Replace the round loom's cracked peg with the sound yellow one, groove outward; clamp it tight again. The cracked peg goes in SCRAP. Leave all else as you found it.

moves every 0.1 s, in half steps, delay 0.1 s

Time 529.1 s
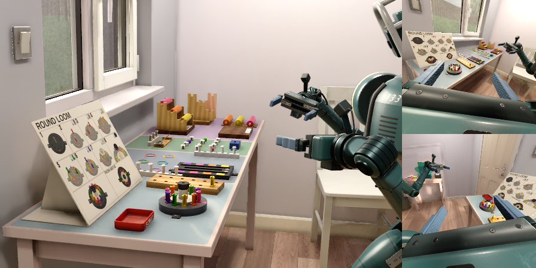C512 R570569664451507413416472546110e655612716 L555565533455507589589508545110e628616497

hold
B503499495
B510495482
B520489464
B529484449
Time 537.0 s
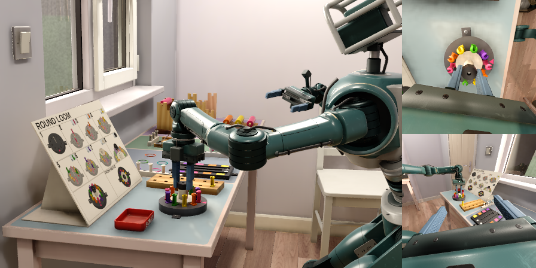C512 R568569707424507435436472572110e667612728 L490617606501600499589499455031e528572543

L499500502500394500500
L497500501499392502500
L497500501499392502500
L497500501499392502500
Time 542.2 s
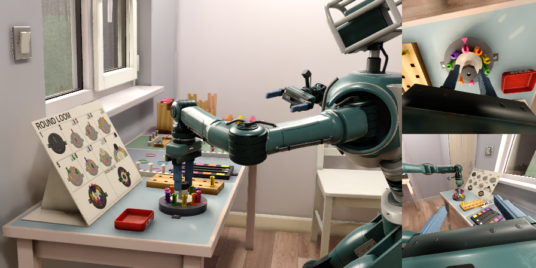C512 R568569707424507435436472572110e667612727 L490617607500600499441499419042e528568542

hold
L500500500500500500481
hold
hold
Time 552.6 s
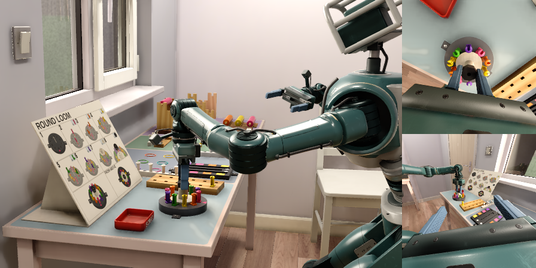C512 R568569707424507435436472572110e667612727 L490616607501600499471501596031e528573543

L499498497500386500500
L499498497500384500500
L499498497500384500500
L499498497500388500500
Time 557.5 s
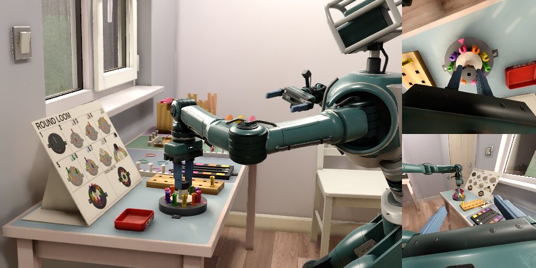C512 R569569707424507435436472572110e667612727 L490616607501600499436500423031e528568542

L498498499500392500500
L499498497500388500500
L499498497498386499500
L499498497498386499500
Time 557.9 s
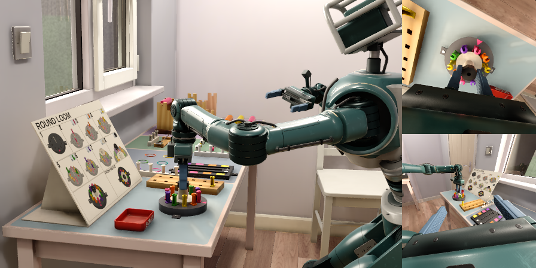C512 R568569707424507435436472572110e667612727 L490616607500600500508499400031e528569542

L499498497498388499500
L499498497498386499500
L499498497500384500500
L499498497500386500500
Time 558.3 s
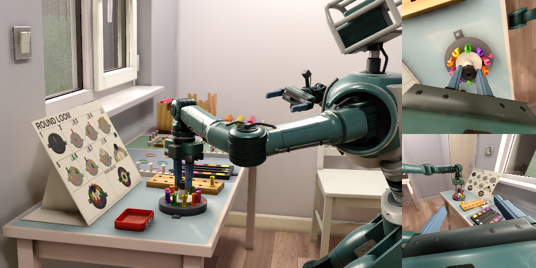C512 R568569707424507435436472572110e667612727 L490616607501600499579499438031e527570543

L499500497500388500500
L499500497498386499500
L499500497497388501500
L499500497497386501500e500498500
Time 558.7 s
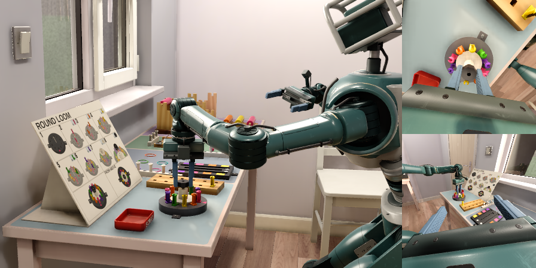C512 R568569707424507435436472572110e667612727 L490616607501600499599499516031e528571543

L499500497500388500500
L499500497500390500500
L499498497499388502500
L499498497499388502500
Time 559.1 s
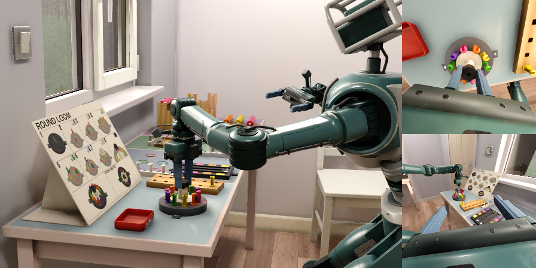C512 R568569707424507435436472572110e667612727 L490616607501600499556500583031e528571543

L501500498500388500500
L501500498498388499500
L499500497498388499500
L500500500500388500500
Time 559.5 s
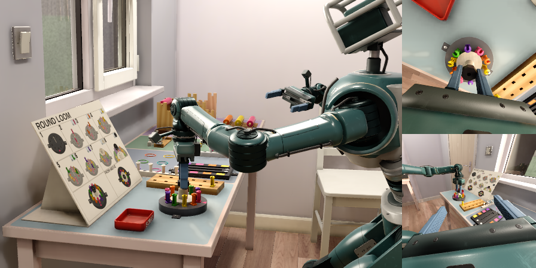C512 R568569707424507435436472572110e667612727 L490615607501600499478501597031e528573543

L498500499500388500500
L500500500500390500500
L501498498500388500500
L500498500500390500500
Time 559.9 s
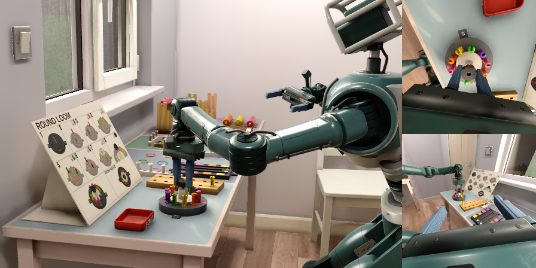C512 R568569707424507435436472572110e667612727 L490615606501600499413501550031e528575544

L500500500500406500500
L498500499500428500500
L500500500500458500500
hold
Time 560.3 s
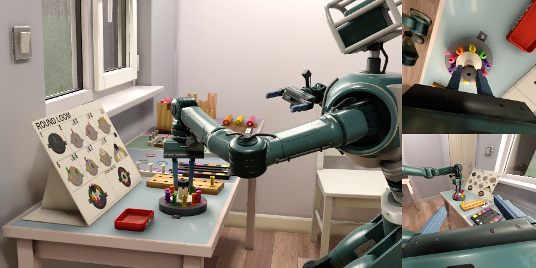C512 R569569707424507435436472572110e667612727 L490615606501600499400501490031e528576544

hold
hold
L498498499500524500500
L498498499500550500500
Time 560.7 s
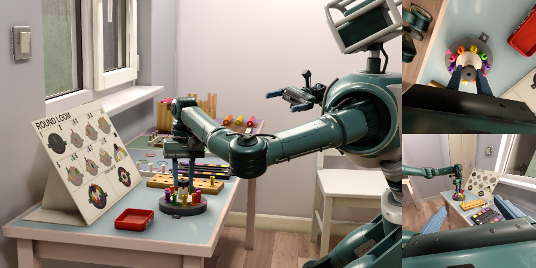C512 R568569707424507435436472572110e667612727 L490615607501600499401501489031e528576544

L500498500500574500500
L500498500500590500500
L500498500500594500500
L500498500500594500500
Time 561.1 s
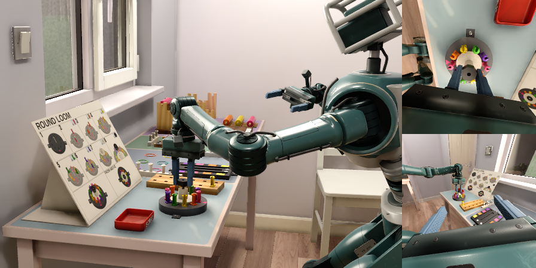C512 R568569707424507435436472572110e667612727 L490615607501600499410501544031e528575544

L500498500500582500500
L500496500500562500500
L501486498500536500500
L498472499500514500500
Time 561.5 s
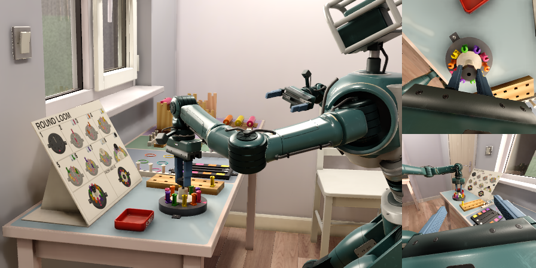C512 R568569707424507435436472572110e667612727 L490614607501600499445501584031e528574544

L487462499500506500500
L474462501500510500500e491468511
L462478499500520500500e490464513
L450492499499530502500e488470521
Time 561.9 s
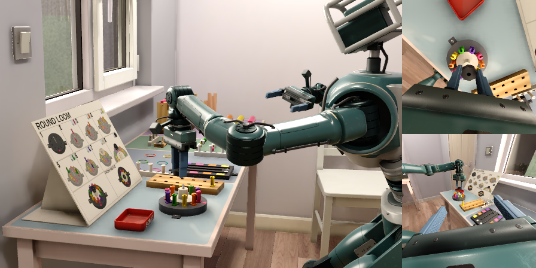C512 R568569707424507435436472572110e667612727 L486607606501600499453501588032e526569545

L441504499500536500500
L435504497500538500500
L433506496502536501500
L432508498501536503500
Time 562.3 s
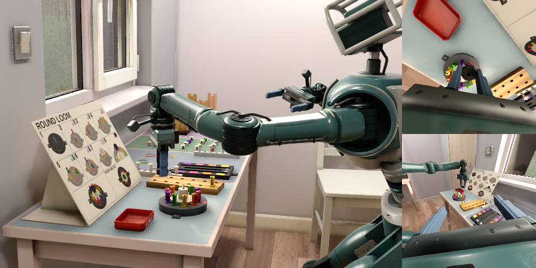C512 R568569707424507435436472572110e666612728 L473607606502600499477502597031e524565551

L441512499499538502500
L450522499499536502500
L459546500499524502500
L469572498
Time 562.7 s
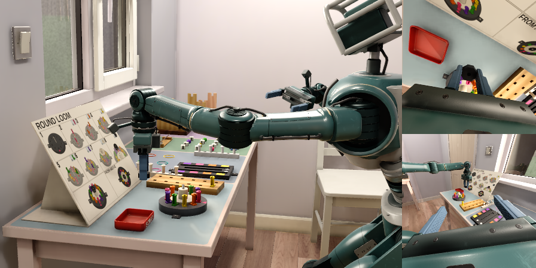C512 R569569707424507435436472572110e666612728 L461611606501600499502501600031e522563561

L484580500500504500500
L496570500
L500552500
L500534500
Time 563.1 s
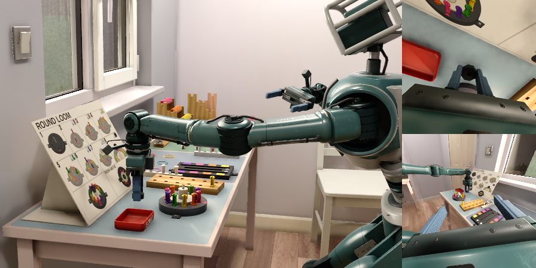C512 R568569707424507435436472572110e666612728 L458626605501600499505501600031e522569567

L499524502
L500518500500498500514
L500510500
hold
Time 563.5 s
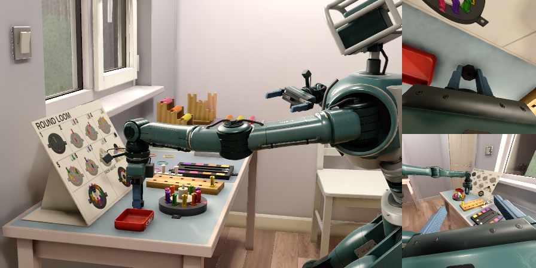C512 R568569707424507435436472572110e666612728 L458631606501600499505501600035e522572567

hold
hold
hold
L500486500
L500468500
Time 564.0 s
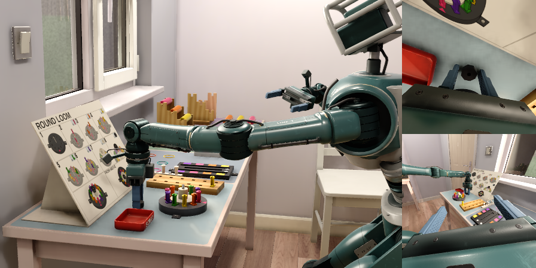C512 R568569707424507435436472572110e666612728 L458631606501600499504501600045e522572567

L502446501
L504432500501502503492
L516432500502504508500
L529442498504506514500
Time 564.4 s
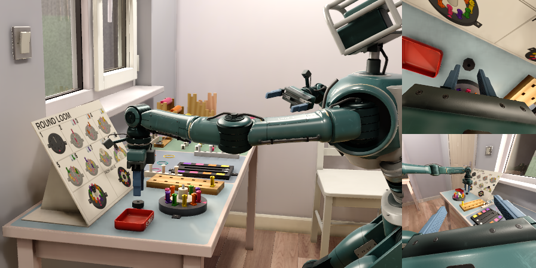C512 R568569707424507435436472572110e666612728 L459619606499600499505501600037e522568565

L535462499503508523500
L538480501504510530500
L545492502506512533500
L551492504506514533500
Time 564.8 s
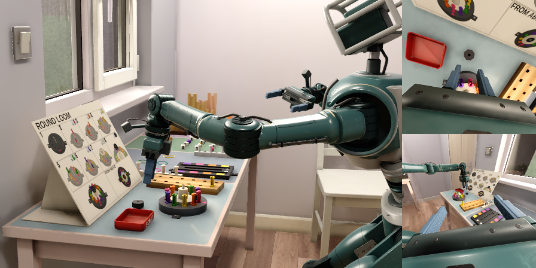C512 R568569707424507435436472572110e666612728 L466612606481598503512500599037e525566549

L555490504506514533500
L555492504506514533500
L553492505506514533500
L553492505505514531500
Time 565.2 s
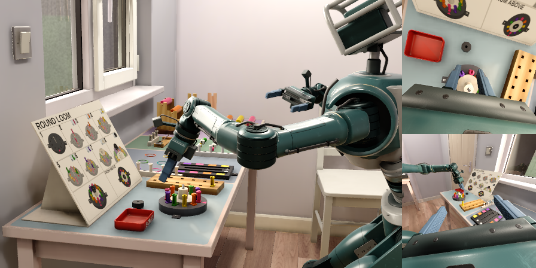C512 R568569707424507435436472572110e666612728 L478610606457590510522499598037e532568534

L545492502506512526500
L536494502503508523500
L526496503503506515500
L517498503501504510500
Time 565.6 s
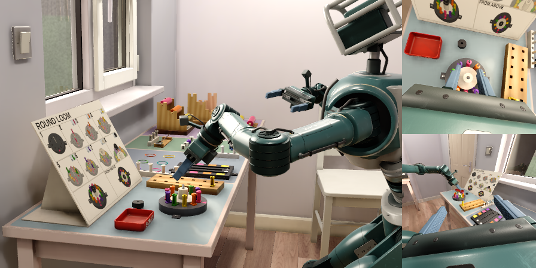C512 R568569707424507435436472572110e666612728 L487608607442579517529501596037e538569525

L508498502
hold
L500500500
hold
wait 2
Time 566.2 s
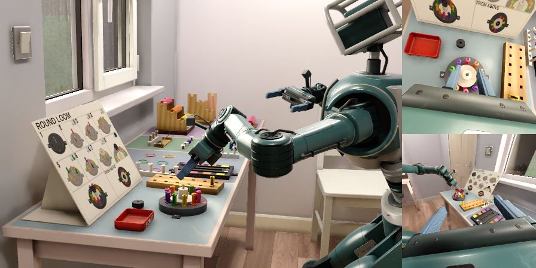C512 R568569707424507435436472572110e666612728 L488608607440578518530501595037e539570523

hold
L498510499
L499522502
L499532502
L499536502
L500536500
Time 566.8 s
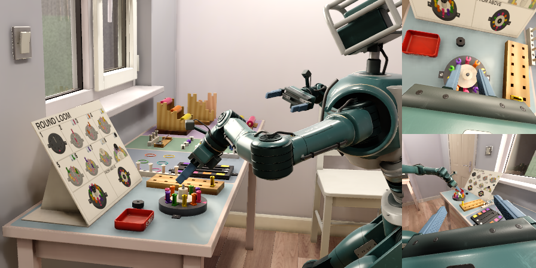C512 R568569707424507435436472572110e666612728 L488612607440578518530501595037e539571524

L500534500
L500526500
L500520500
hold
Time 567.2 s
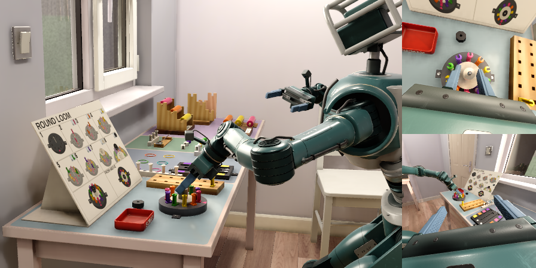C512 R568569707424507435436472572110e666612728 L488619607440578518530501595037e539574524

L500504500
hold
L500500500501502498482
hold
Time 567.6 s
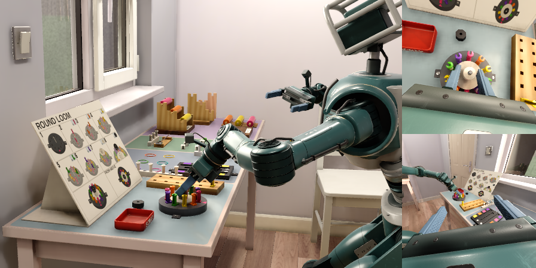C512 R568569707424507435436472572110e666612728 L488620607440577518530501595037e540575524

L500500500500500500500
hold
hold
hold
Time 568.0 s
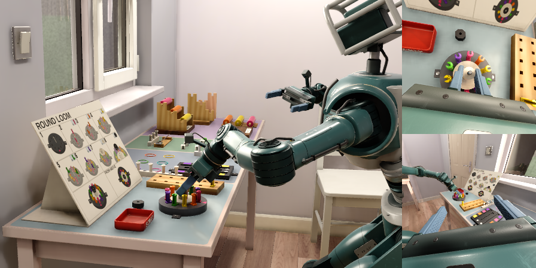C512 R568569707424507435436472572110e666612728 L488620607440578519531501595025e540575524

L501484498500500500490
L501466498
L501442498
L499428493500498500500e499468495
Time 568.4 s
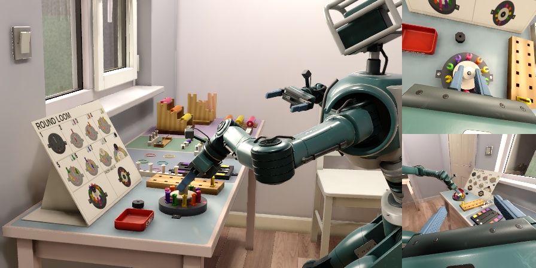C512 R568569707424507435436472572110e666612728 L488616607440578519531500595025e540574523

L500432463500490500500
L501446429499482502500
L502474407500478500500
L501496393500472500500
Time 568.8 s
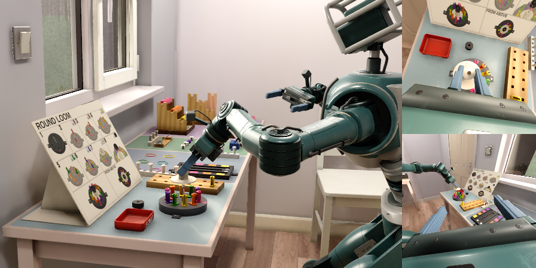C512 R568569707424507435436473572110e667612727 L488603597438577514523501597025e542567519

L501510385500470500500
L502518388500470500500
L501540409500476500500
L503566437498484499500
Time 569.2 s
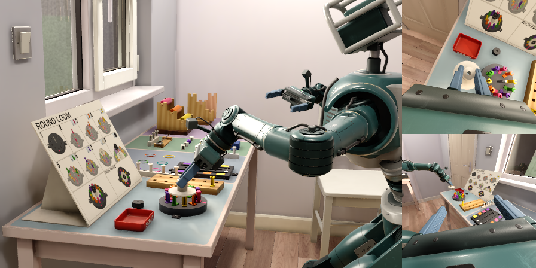C512 R569569707424507435436472572110e667612727 L488606574437577501501500600025e556564507

L500578468
L500576488
L500558500
L501540503
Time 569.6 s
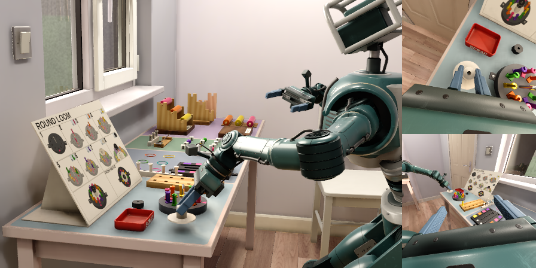C512 R568569707424507435436472572110e667612727 L488621567437578497497501600025e560565505

L499526502
L500520500500500500516
hold
L500502500
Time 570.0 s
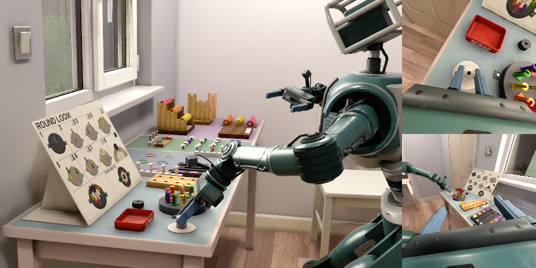C512 R568569707424507435436472572110e667612727 L488626568437578497497501600025e559567505

hold
hold
hold
hold
hold
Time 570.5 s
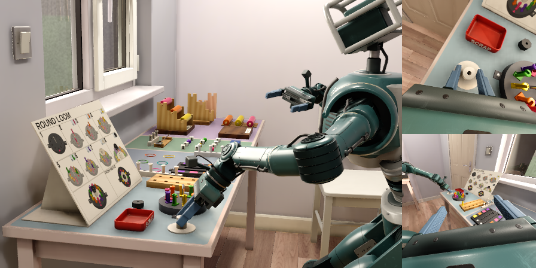C512 R568569707424507435436472572110e667612727 L488627568437578497497501600040e559567505

hold
hold
L500486500
L502472501
L501452503
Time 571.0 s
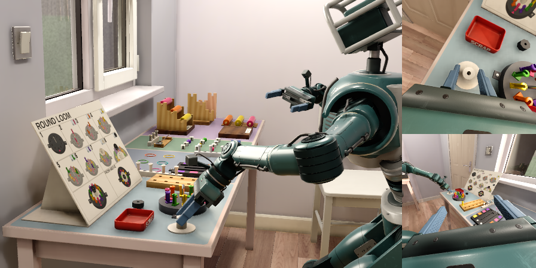C512 R568569707424507435436472572110e667612727 L488625568437578497497501600041e560567505

L500442512500498500482
L500442537499490502500e463496520
L501456563501482503500e432510546
L501470579500478504500e416524567
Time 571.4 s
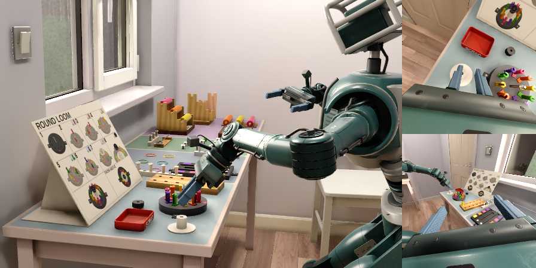C512 R569569707424507435436472572110e667612728 L489613573436577494492501600024e557565507

L503484584499476502500
L500490576499478502500
L501494563499482502500
L501496542501488503500
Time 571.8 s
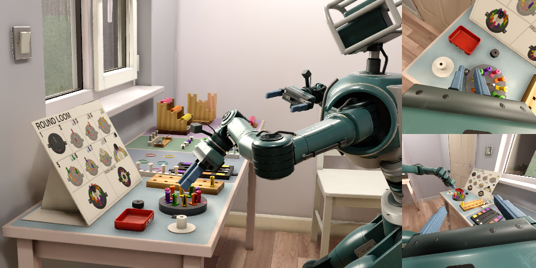C512 R568569707424507435436472572110e667612728 L489610590437576483476501597023e539571523

L501498526501492503500
L500498512
hold
hold
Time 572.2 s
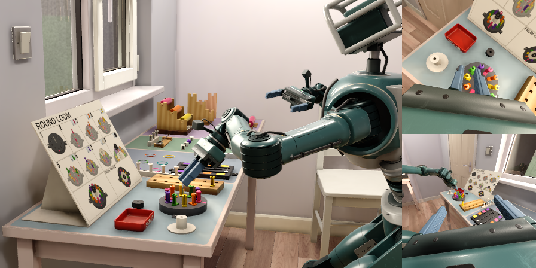C512 R568569707424507435436472572110e667612728 L489609595437575480471501596023e534573531

hold
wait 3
L502514501
L502526501
L501532503
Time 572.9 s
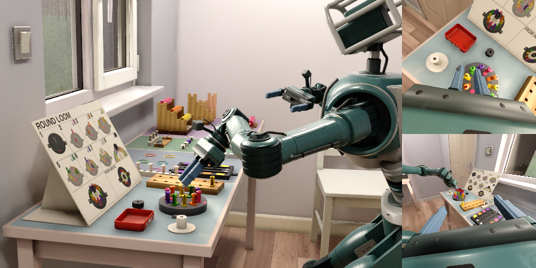C512 R569569707424507435436472572110e667612728 L489610595437575480471501596023e534573531

L500532500
L500532500
L500528500
L500526500
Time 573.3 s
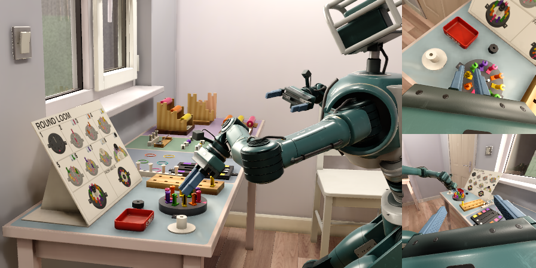C512 R568569707424507435436472572110e667612728 L490617595437575480471501596023e535576531

L500520500
L500512500
hold
L500500500
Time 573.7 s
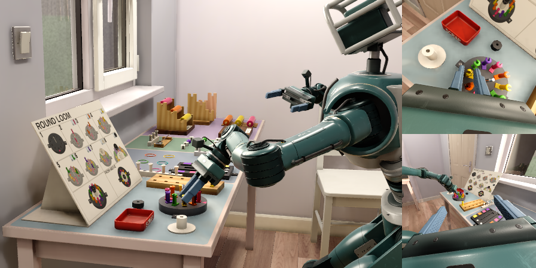C512 R568569707424507435436472572110e667612728 L490621595437575480471501596023e535578531

L500500500500500500486
hold
hold
hold
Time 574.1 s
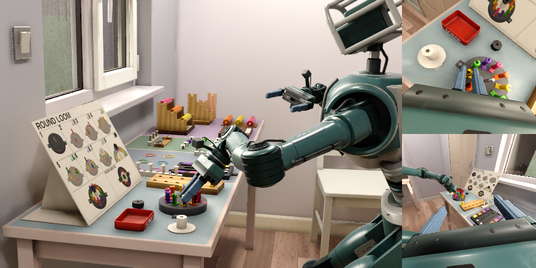C512 R568569707424507435436472572110e667612728 L490621595437575480471501596014e535578531

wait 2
L500486500500500500490
L500472500
L500452500
L497440498
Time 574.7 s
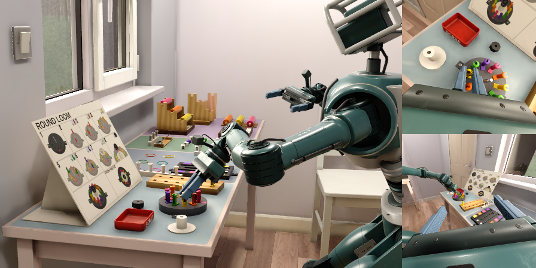C512 R568569707424507435436472572110e667612728 L490618595437575480471501596014e535577531

L482432487
L462438474
L439464458
L423490449e516480472
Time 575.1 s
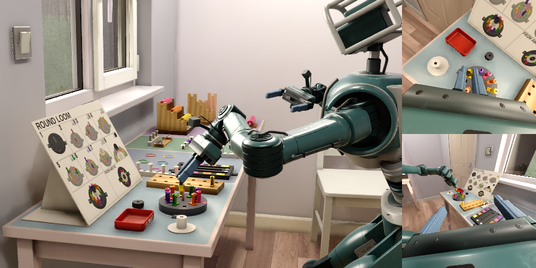C512 R569569707424507435436472572110e667612728 L486605592437575480471501596014e535571529

L417506443
L415508443
L418512446
L425518450
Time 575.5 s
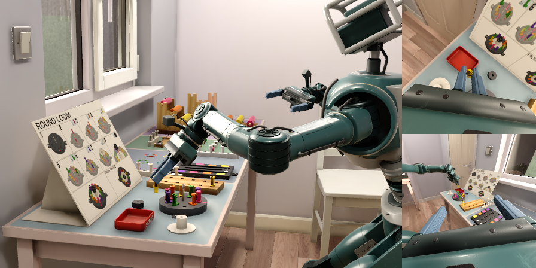C512 R569569707424507435436472572110e667612728 L469605581437575480471501596014e537569525

L452534468
L477546484
L493542496
L498530499
